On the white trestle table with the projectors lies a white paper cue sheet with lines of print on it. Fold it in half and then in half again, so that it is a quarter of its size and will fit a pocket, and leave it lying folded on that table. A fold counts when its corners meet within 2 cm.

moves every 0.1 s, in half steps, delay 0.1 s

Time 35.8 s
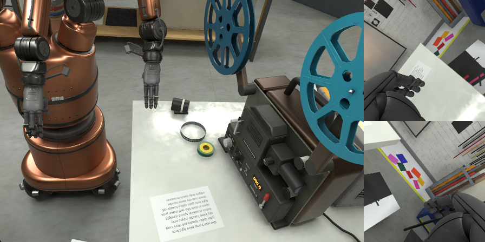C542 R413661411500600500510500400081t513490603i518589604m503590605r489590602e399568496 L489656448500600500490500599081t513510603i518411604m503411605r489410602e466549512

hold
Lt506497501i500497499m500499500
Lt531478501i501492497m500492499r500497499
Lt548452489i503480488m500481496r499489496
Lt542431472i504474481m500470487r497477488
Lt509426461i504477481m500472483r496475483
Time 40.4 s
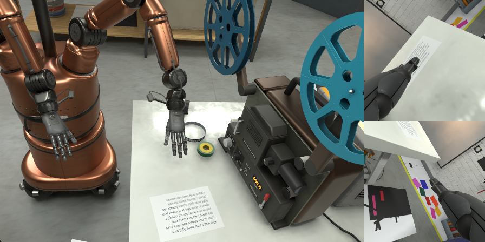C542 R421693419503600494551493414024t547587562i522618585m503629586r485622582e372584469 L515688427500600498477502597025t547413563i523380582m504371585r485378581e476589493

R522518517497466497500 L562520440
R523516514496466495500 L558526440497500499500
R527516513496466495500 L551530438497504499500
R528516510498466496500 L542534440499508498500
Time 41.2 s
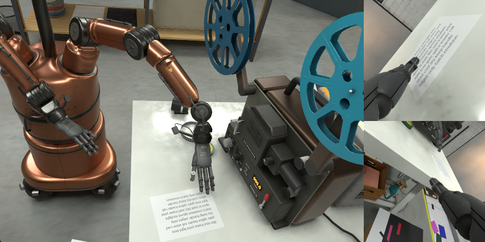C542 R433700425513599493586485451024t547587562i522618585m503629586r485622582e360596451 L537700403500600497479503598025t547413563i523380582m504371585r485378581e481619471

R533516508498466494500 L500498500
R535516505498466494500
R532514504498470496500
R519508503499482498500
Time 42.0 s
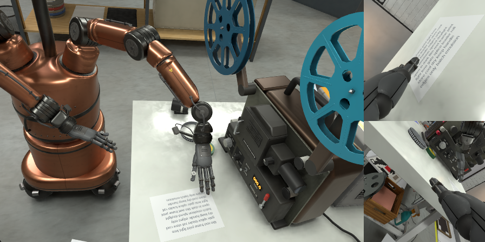C542 R443704427520598496596480483024t547587562i522618585m503629586r485622582e355612441 L537699402501600496479504598025t547413563i523380582m504371585r485378581e481619471

R517542500497500482500 L510534504508508484500
R521550498498500479500 L508540503505508487500
R521548498496500480500 L503532501
R521548498496500480500 L501518502
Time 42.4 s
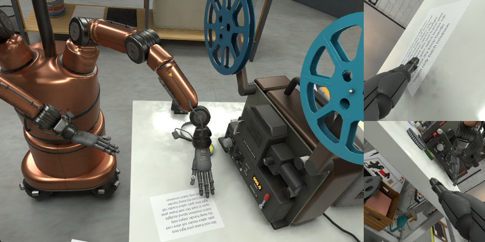C542 R447712427530595495594470483024t547587562i522618585m503629586r485622582e352624436 L539705403509600500484501599025t547413563i523380582m504371585r485378581e482623471

R521544498497500482500 L498508505
R514528498497500488500 L486506525500506500500m499502503
L476504547500514500500
R501500502500500500500 L469502558500518500500m500503505
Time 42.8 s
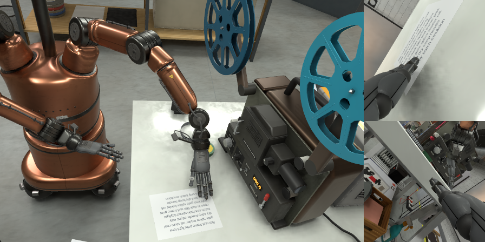C542 R451720426542591492589458484024t547587562i522618585m503629586r485622582e349642434 L538707405510600499486503599027t547413563i522379580m504369582r485378581e483622473

L468504558503518501500m500504505
L468504554503518501500m501504505
L468504554500518500500
L469504556501518502500m501505506e515476548
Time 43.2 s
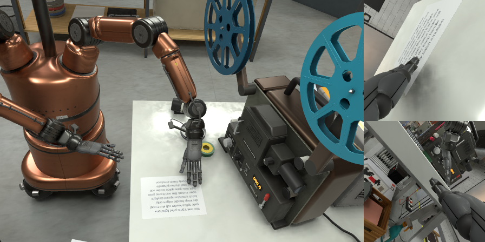C542 R452720426542591493589458484024t547587562i522618585m503629586r485622582e349642434 L531707416510599497500504600026t547413563i522379581m503369583r485378581e487613482

L469504556501518502500i500502502m501506506
L469504556503518501500m502506507
L468504554503518501500
L468506554501518502500m502506506
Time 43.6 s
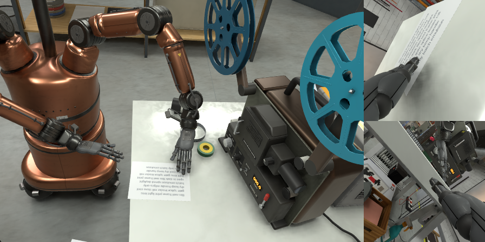C542 R452720426542591492589458484024t547587562i522618585m503629586r485622582e349642434 L524707428509599494513505599025t547413563i522380582m502370584r485378581e490608493

L468506554501518502500i501501501
L470506553502518499500m503506506
L470506549502516499500i501500500
L480506532503510501500m503506507
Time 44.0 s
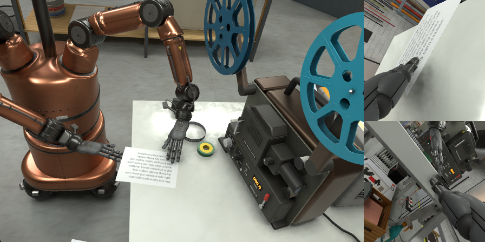C542 R452720426542591493589458484024t547587562i522618585m503629586r485622582e349642434 L517708439508599491526506596025t547413563i523380582m503371585r485378581e491604500

hold
L499504503504502500500
L499504503
R499496498 Li499500500m503506507
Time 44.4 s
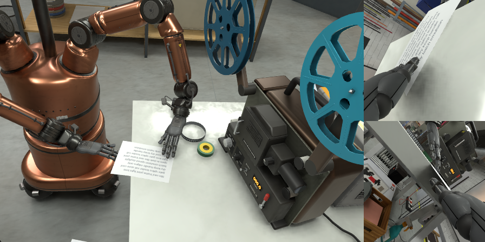C542 R452720426542591493589458484024t547587562i522618585m503629586r485622582e349642434 L515708443507599491530507595025t547413563i523380582m503371585r485378581e491603502

R503486490500496500500
R507472484500494500500 Lm504505506
R510458487500496500500 Lm504507507
R515446494
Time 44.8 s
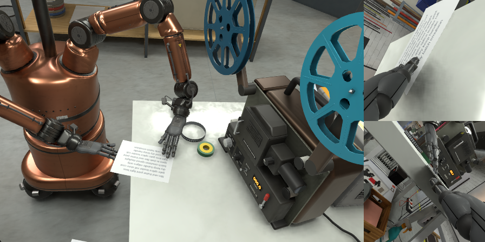C542 R452717425542591493590458487024t547587562i522618585m503629586r485622582e348641434 L515708443507599491530507595025t547413563i522380582m503370585r485378581e491603502

R520440496 Lm503506506
R524440497
R531442496 Lm503507506
R537446496
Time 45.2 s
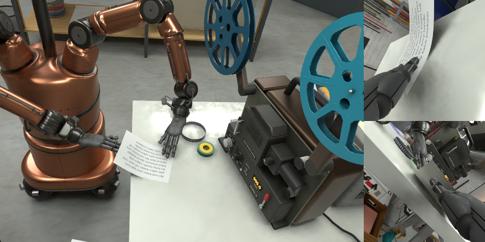C542 R456705423542591494590458487024t547587562i522618585m503629586r485622582e351631435 L515708443507599491530507595025t547413563i522380582m504371585r485378581e491603502

R545452493
R551458492
R557468492 Lm502506506
R561476490
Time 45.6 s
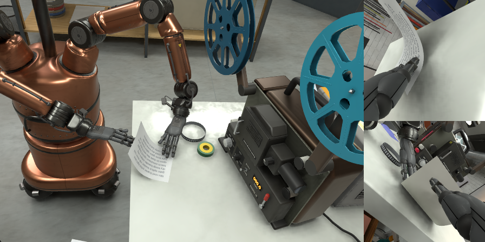C542 R466694422542591494590458487024t547587562i522618585m503629586r485622582e358625438 L515708443507599491530507595025t547413563i522380582m505371585r485378581e491603502

R563486490
R563496491 Lm501505506
R562510492
R555524491 Lm501506507
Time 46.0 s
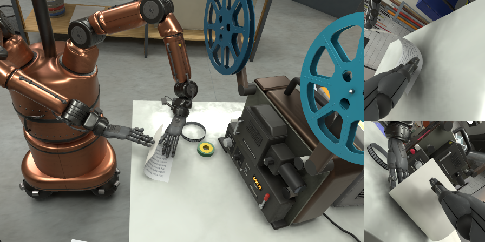C542 R480691420542591494590458487024t547587562i522618585m503629586r485622582e370629441 L515708443507599491530507595025t547413563i522380581m504371585r485378581e491603502

R532542494 Lm501508508
R512552497 L500504500m501507508
R502536499 L502498499
L504492498
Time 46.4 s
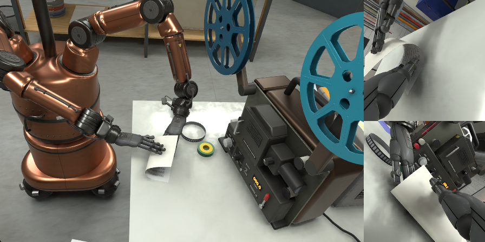C542 R488699419542591494590458487024t547587562i522618585m503629586r485622582e378640444 L515708443507599491530507595025t547413563i522380581m504371585r485378581e491603502

L504484498m500506506
L504480505
L506484521m499500499
L509490539m499495495e502490525
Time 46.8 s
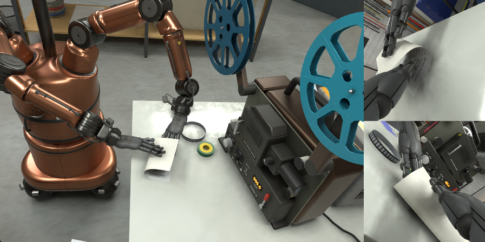C542 R488701419542591494590458487024t547587562i522618585m503629586r485622582e378642444 L516705443507599492530506595022t547413563i522380581m505377592r485378581e489600502

L512492551503498501500m499494494
L512488556504498505500
L511480558506494510500
L509474555510492513500
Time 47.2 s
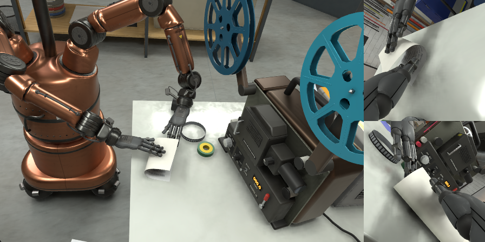C542 R488701419542591494590458487024t547587562i522618585m503629586r485622582e378642444 L518702453506600494529504595024t547413563i522380581m504372587r485378581e489598507

L505482535
L502492510503498503500
hold
hold
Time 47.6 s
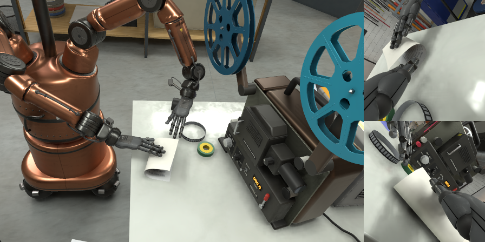C542 R488701419542591494590458487024t547587562i522618585m503629586r485622582e378642444 L519699461500600498525502597025t547413563i522380581m504371586r485378581e487595508

R495506498500494511500
R490514497502488521500
R491518499503492523500
R494520500502498521500
